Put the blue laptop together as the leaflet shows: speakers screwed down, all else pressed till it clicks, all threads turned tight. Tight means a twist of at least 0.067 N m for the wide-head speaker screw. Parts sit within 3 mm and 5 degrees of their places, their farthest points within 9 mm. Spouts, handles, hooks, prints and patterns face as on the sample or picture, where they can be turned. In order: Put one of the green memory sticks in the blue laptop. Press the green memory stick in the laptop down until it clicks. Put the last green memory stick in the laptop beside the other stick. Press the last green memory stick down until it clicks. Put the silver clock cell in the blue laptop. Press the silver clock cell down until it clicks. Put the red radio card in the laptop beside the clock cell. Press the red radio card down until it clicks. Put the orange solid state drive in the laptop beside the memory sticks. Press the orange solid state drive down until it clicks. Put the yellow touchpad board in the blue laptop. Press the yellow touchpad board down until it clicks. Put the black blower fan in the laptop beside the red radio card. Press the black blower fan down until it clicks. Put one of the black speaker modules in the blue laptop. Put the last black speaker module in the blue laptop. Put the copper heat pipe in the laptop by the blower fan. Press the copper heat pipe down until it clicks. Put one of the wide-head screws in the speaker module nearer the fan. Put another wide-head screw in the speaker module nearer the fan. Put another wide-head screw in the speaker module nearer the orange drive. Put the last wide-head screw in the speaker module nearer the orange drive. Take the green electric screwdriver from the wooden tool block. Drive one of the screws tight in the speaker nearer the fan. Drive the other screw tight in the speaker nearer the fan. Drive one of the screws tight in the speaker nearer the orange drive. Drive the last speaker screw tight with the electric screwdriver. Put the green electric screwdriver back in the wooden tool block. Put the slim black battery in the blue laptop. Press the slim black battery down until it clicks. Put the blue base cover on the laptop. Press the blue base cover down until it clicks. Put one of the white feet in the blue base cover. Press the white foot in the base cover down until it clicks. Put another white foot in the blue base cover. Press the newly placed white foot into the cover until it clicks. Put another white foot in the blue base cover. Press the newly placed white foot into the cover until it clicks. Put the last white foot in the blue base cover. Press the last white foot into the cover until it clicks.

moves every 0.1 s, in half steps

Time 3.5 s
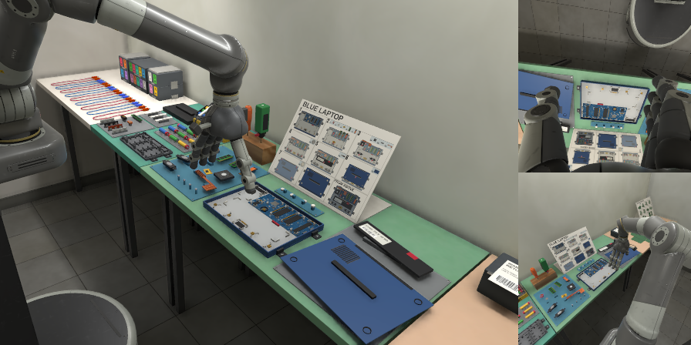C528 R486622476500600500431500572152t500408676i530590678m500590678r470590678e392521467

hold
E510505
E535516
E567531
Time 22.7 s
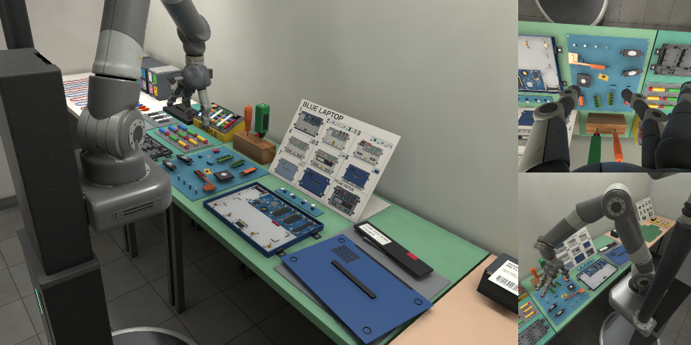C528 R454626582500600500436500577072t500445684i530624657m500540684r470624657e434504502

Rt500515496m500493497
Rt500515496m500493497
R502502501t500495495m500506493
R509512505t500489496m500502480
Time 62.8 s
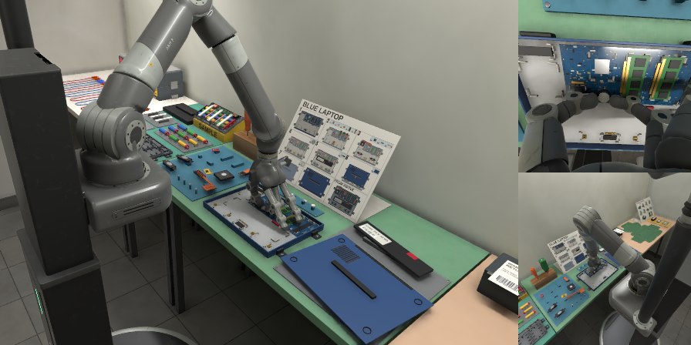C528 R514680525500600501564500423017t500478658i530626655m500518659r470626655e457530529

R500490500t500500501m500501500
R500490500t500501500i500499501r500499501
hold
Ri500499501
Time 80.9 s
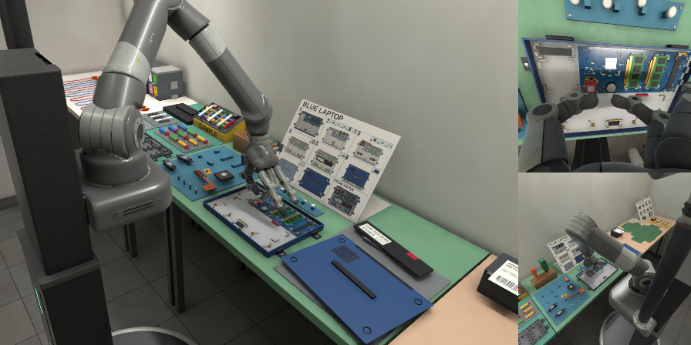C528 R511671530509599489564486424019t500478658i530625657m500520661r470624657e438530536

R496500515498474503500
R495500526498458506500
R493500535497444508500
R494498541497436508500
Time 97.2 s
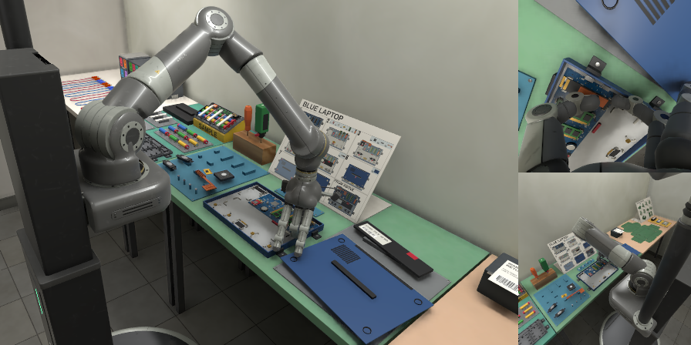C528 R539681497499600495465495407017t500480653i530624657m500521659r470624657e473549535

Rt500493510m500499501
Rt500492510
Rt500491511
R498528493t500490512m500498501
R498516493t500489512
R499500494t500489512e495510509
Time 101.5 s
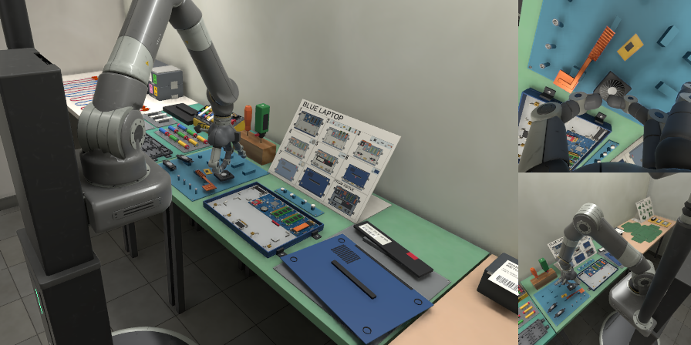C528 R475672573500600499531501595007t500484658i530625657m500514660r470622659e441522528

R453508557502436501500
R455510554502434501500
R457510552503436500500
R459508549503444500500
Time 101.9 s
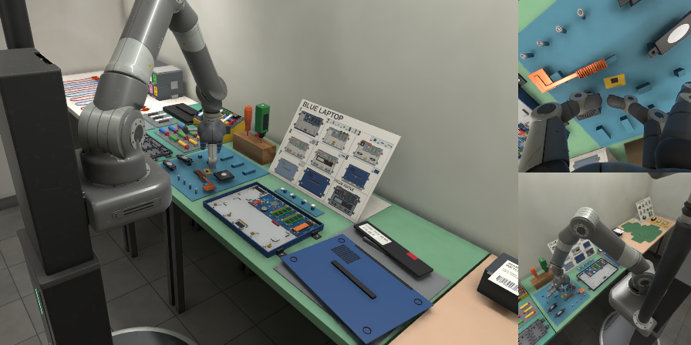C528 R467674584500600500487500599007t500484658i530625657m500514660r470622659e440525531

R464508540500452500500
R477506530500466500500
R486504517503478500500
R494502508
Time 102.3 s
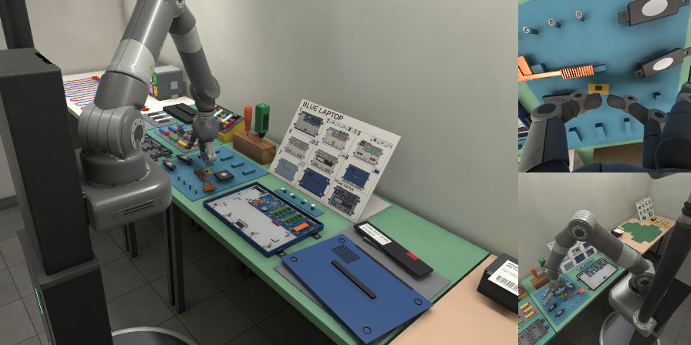C528 R461675591501600500458500591007t500484658i530625657m500514660r470622659e440528534

R497500500500498500500
hold
hold
R501518498
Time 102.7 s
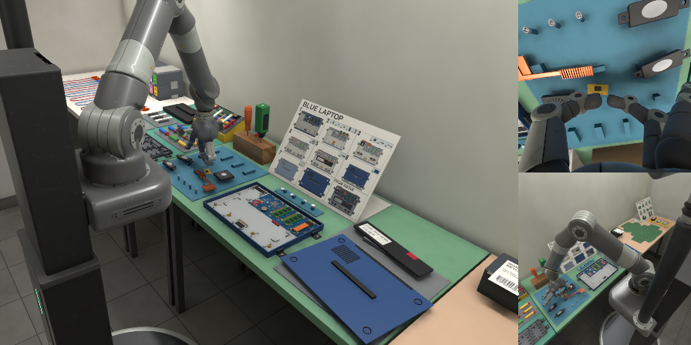C528 R460675591501600500458500591007t500484658i530625657m500514660r470622659e440528534

R500536500
R499538502500500503500
R500528500
R501514498
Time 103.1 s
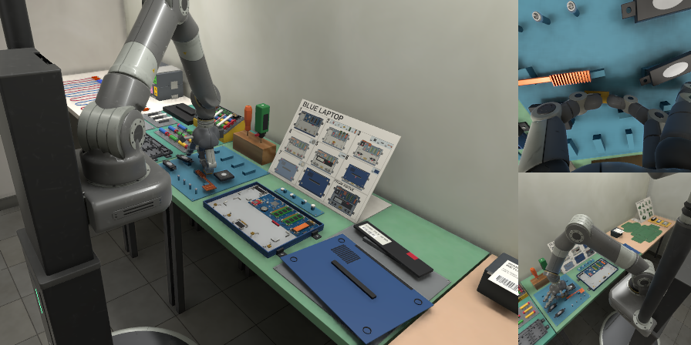C528 R460683591499600500458500591006t500484657i530625657m500514660r470622659e442533537

hold
R494502505
R487502510
R485502513
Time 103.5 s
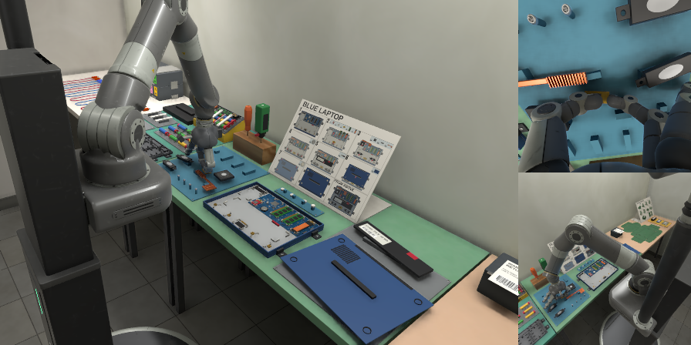C528 R459683593499600500458500591006t500485657i530625657m500514660r470622659e442533538

R483502515t500499502
R485502513t500498502
R487502510
hold
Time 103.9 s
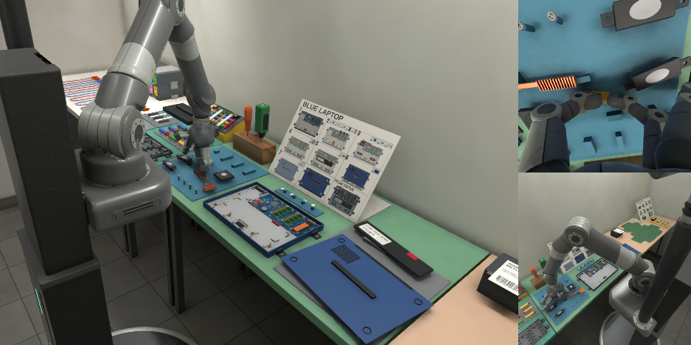C528 R456682595500600500458500591006t500484657i530625657m500514660r470622659e440534539

R496500502
R498486499
R498470499
R500464500
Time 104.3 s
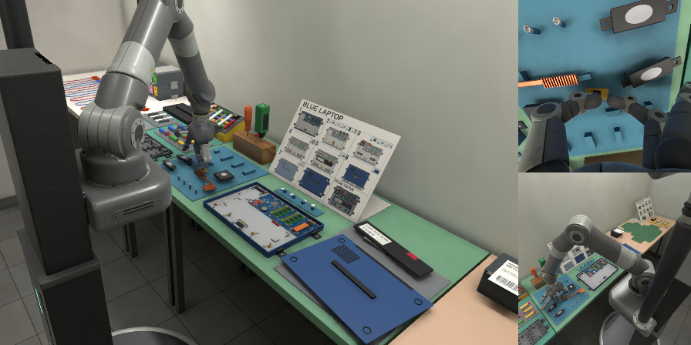C528 R456678595499600500458499591007t500483659i530625657m500514660r470622659e439532537

R500470500t500501499
R500484500
hold
R500500500
hold
R501500498t500496500m500505500
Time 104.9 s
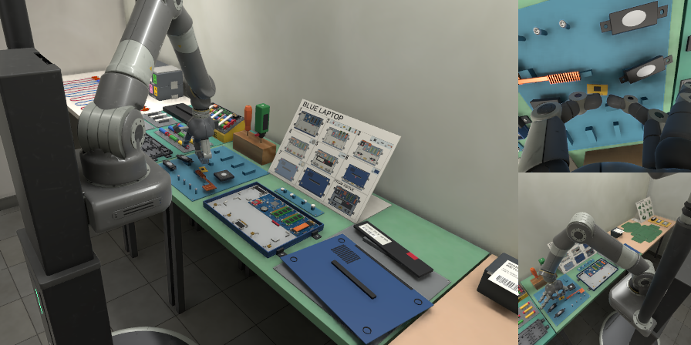C528 R456675596499600500458500591007t500484658i530625657m500514660r470622659e439529535

R506502492500504500500t500487500m500513500
R510502487501508498500t500482500m500518500
R511502486501510498500
R510500487500508500500e493498499
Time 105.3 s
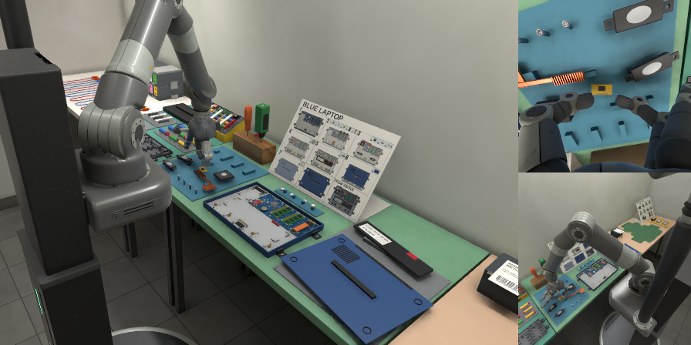C528 R457676593500600501463499593038t500469658i530625657m500530660r470622659e439529535

R506500492498504499500e492500501
Re497500500
hold
hold
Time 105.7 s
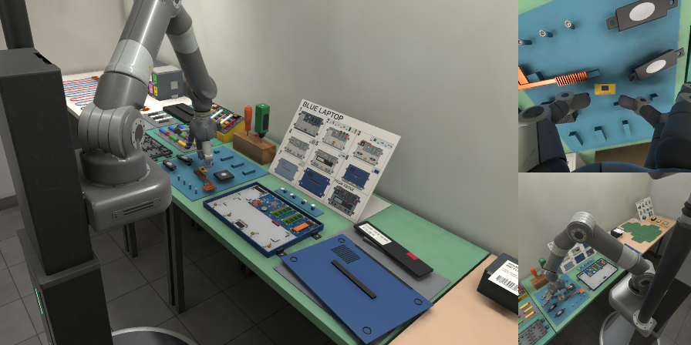C528 R458676592501600500465500594044t500465658i530625657m500532660r470622659e438529535

R500512500
R500524500
R500532500
R499530502502500501500
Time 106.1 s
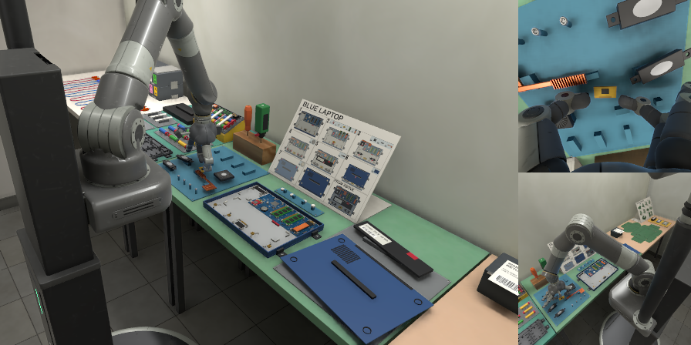C528 R458679592501600500465500594044t500465658i530625657m500533660r470622659e439531537

R499522502
R500514500
R500506500
Rt500499501m500498500r500502498
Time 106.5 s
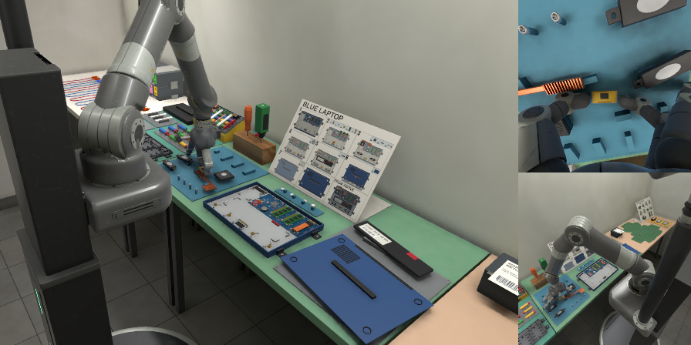C528 R458683593500600501465500594044t500465658i530625657m500532660r470622659e440533538

Rt500504500i500497503m500491498r500499500
Rt500508498i500493506m500484494r500496503
Rt500511497i500491508m500484494r500493505
Rt500510497i500492506m500488496r500493506
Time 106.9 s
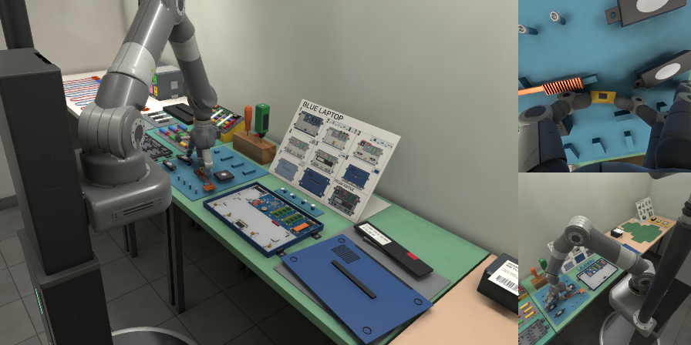C528 R458683593500600501465499593034t500467657i530620662m500525658r470618663e440533538

Rt500509497i500492506m500489497r500492506
R501506496i500492506r500493505
R501506496i500492506r500493505
Rm500488495r500493505
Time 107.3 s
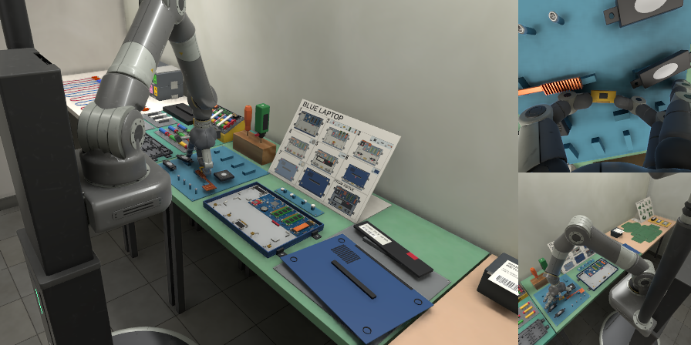C528 R458683593500600502464498593034t500468658i530615665m500525659r470615665e440533538

Rt500509497i500492506m500487495r500492505
Rt500507499i500506495m500493498r500505496
Rt500504499i500507494r500507494
Ri500507494r500507494
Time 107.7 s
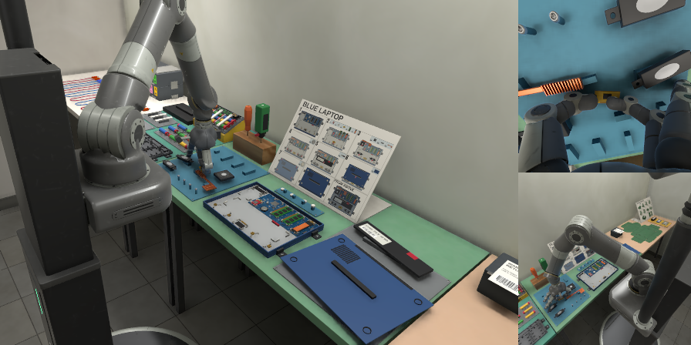C528 R458684593499600502465498594011t500478655i530619662m500512654r470618663e441533538

Ri500507494r500507494
Ri500503497r500503497
Rr500500501
Rr500499501
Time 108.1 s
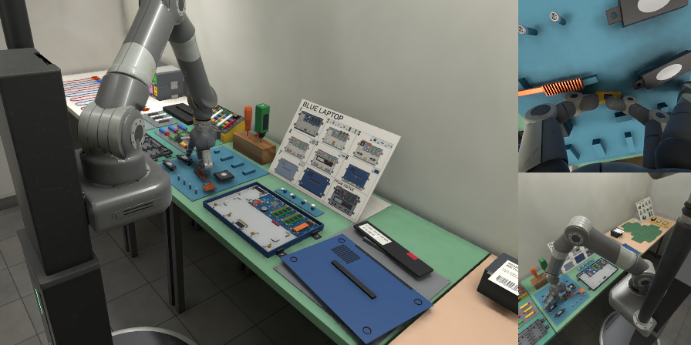C528 R458684593500600501465499594010t500479654i530623658m500512654r470623658e440533538

Ri500497503r500499501
Rr500501499
Ri500498502
Ri500502498r500505495
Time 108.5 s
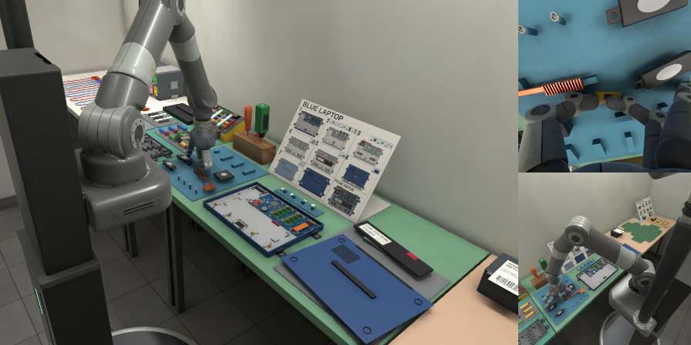C528 R458684593500600501465499594010t500479654i530622659m500512654r470622659e440533538

Ri500504496r500504496
Ri500503497r500503498
Ri500499501r500502498
R501494498r500501499
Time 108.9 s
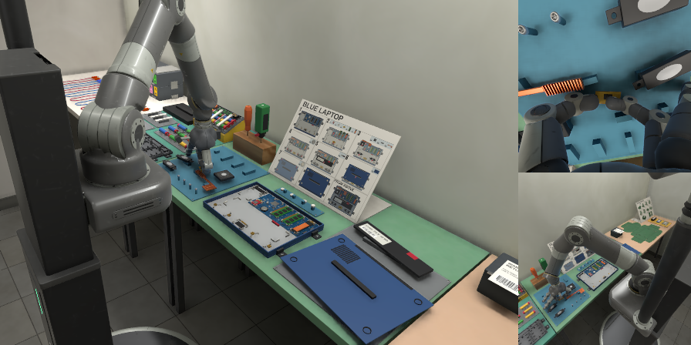C528 R458684592500600501465499594010t500479654i530624657m500512654r470624657e440533538

R501482498r500498502
R508468483500498500500i500501499r500499501
R518460454500494500500i500503497r500501499
R531460425502492501500r500503497
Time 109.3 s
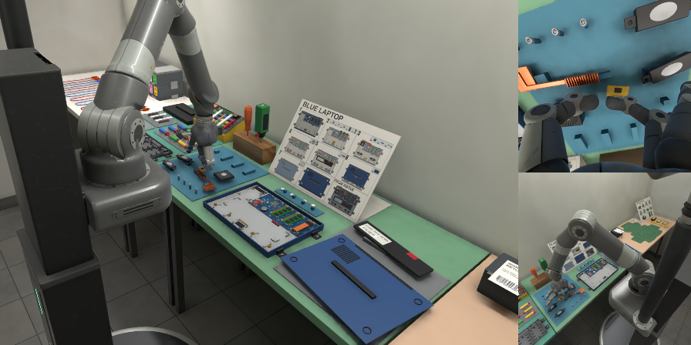C528 R460678588500600501463499593010t500479654i530624657m500512654r470623659e441528533

R540464407502490501500r500503497
R544472398500490503500
R544480395500490503500e533460437
R547490394502488501500
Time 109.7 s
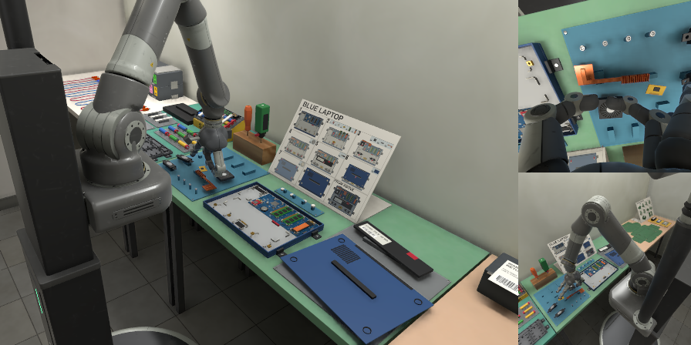C528 R470671563499600503454497589010t500479654i530626656m500512654r470623659e448517519

R545496393502488501500
R546500392502490501500
R548500393502490501500
R545500393500490503500
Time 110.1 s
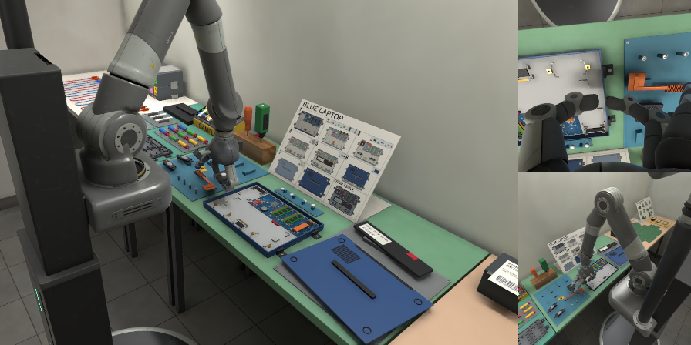C528 R481671539497600505447494585010t500479654i530626656m500512654r470623659e458512504

R545502393499488502500
R545506393500488500500
R545510396502490501500
R543512402502492501500
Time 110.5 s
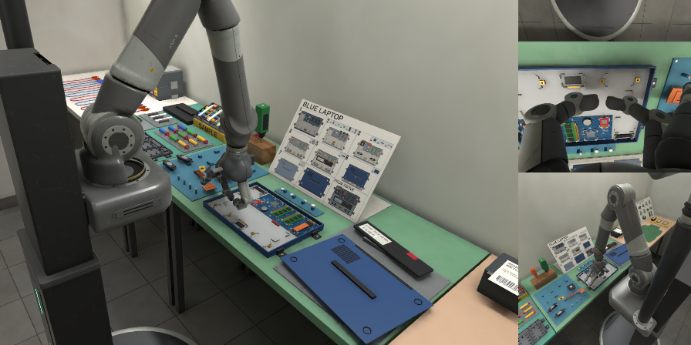C528 R490672516496600506440493580010t500479654i530626656m500512654r470623659e468510489

R536514414502492501500
R528518435500494500500
R515524464
R505522486498498499500
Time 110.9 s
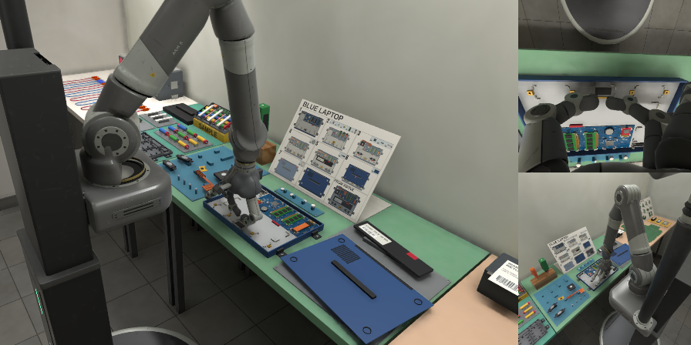C528 R495677504495600506437492577010t500479654i530626656m500512654r470623659e477513480

R502512497
hold
hold
hold
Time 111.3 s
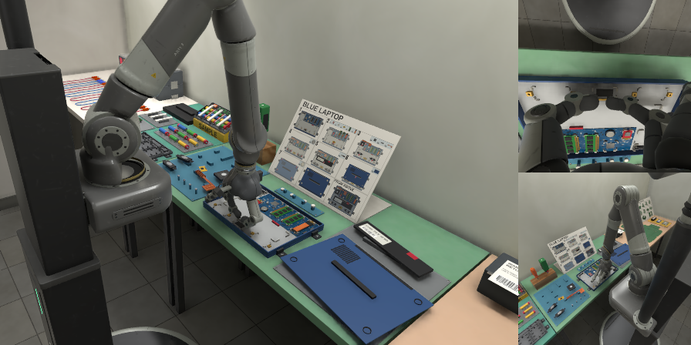C528 R495678504495600506436492577010t500479654i530626656m500512654r470623659e478514481

R492494519500502500500t500493504i500499501m500514506
R482486542500506500500t500486505m500520506
R470478571498508499500
R460474593498510499500t500492502
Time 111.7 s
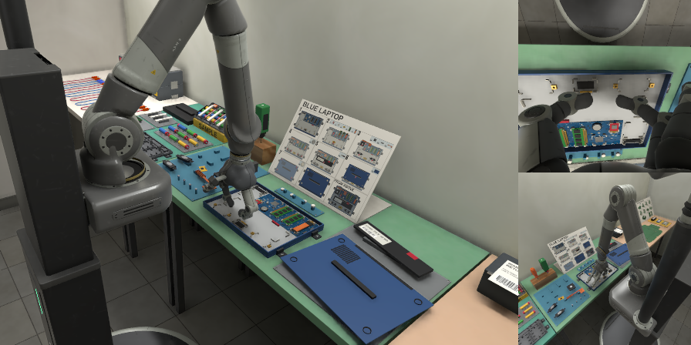C528 R491674515496600506440493580039t500467659i530625656m500530660r470623659e473512486

R455476607497510500500
R454484608497510500500t500499500
R454490611498512499500t500500499
R451494612498512499500
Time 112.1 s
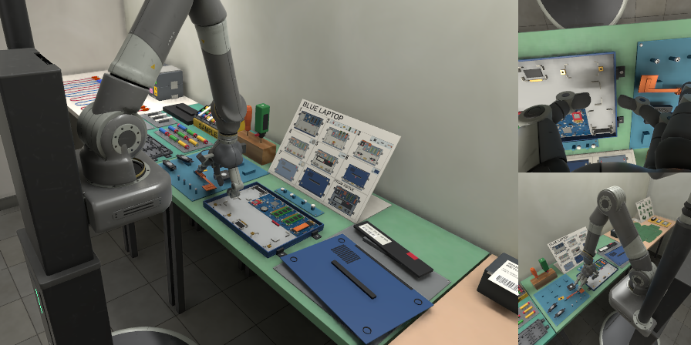C528 R481671540497600504447495585043t500466658i530625656m500531660r470623659e461511501

R451498612498510499500
R451500612498510499500
R454502611498512499500
R454504611498512499500
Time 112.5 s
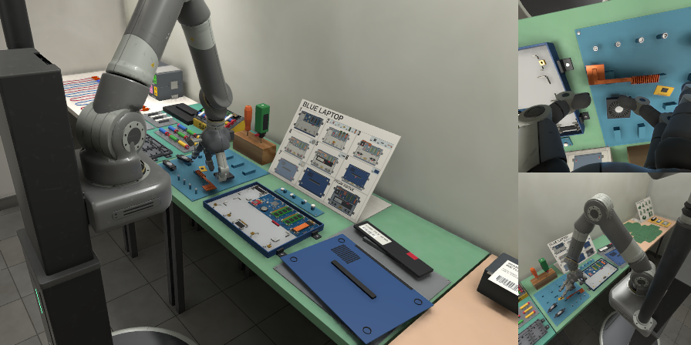C528 R470671564499600502455498589043t500466658i530625656m500532660r470623659e451516516

R452510610498510499500
R454514608498510499500
R461516596500510500500
R466516580501508498500
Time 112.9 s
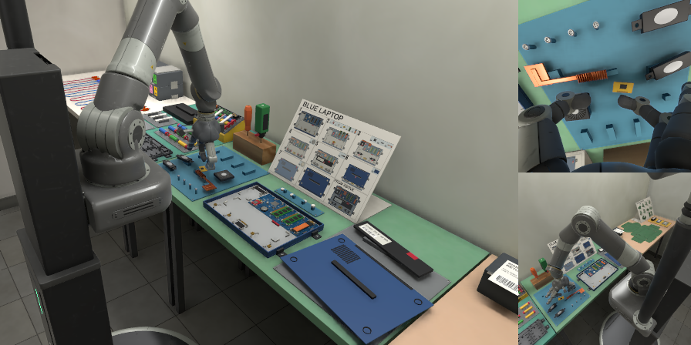C528 R461674587499600500463500593043t500466658i530625656m500532660r470623659e443525530

R476512557501506498500
R485508536
R493504515
hold
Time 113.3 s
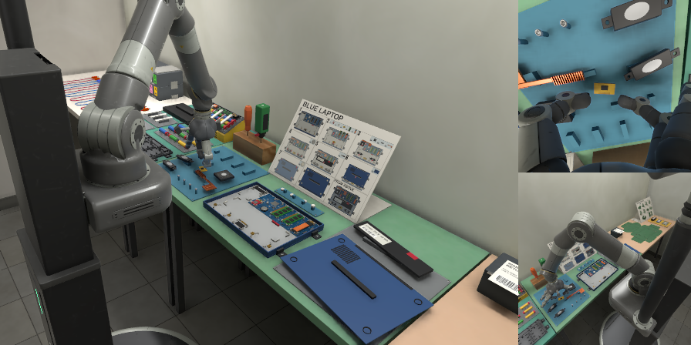C528 R458676594500600500465500593043t500466658i530625656m500532660r470623659e440529535

hold
hold
R500512500
R500524500
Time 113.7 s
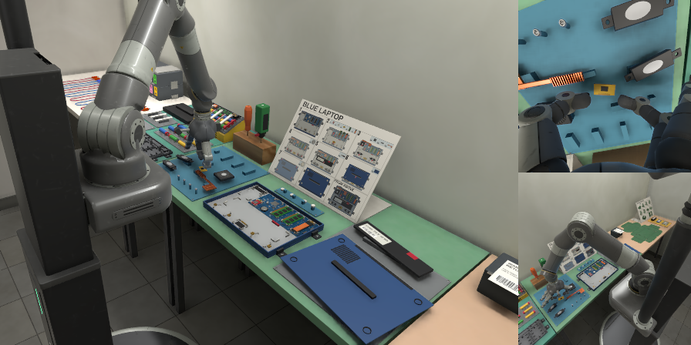C528 R457677594500600500464500593043t500466658i530625656m500532660r470623659e440530535

R501532498
R501530498e495518516
R498522499e493514512
R498514499e499508507
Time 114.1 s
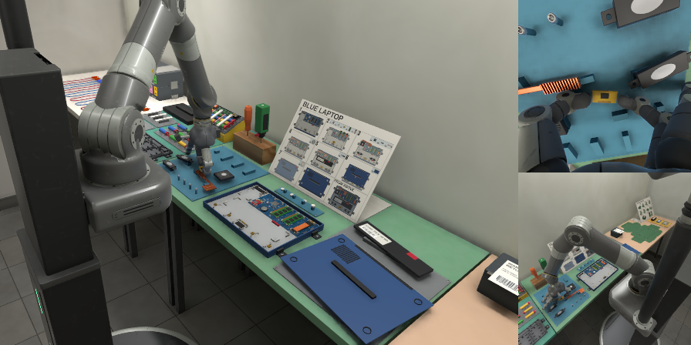C528 R457683594500600500464500593042t500466658i530625657m500531660r470623659e440534538

R501508498e500504503
Re502502501
Rm500501501
hold
Rt500505501m500497501r500502498
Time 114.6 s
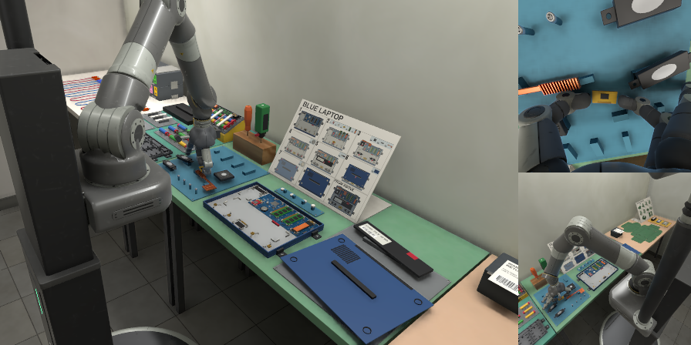C528 R457683594500600501464499593042t500466657i530625657m500531659r470623659e440534539

Rm500496501
Rt500505501m500496501
Rt500504500m500495500
hold
Rt500500499i500498502m500496499r500502498
Rt500503498i500493506m500491497r500498501
